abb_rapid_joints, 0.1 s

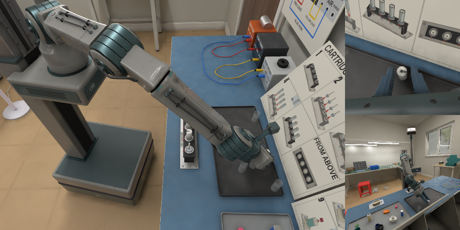R joints 32 78 21 53 35 37 85, 806 -166 38, 56 43 -71, 61 -79 0, 30. Torso joints 534. Base. Camera 617 -579 652, -18 63 -76, 97 22 -4
MoveAbsJ [32.0,77.9,21.3,52.9,35.3,36.6,85.5], vmax, fine, tool0;
g_MoveTo 30.2;
Set_torso [533.8];
Set_base [0.0,0.0,0.0];

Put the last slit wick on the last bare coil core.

MoveAbsJ [32.1,78.2,21.4,52.7,35.4,36.4,85.3], vmax, fine, tool0;
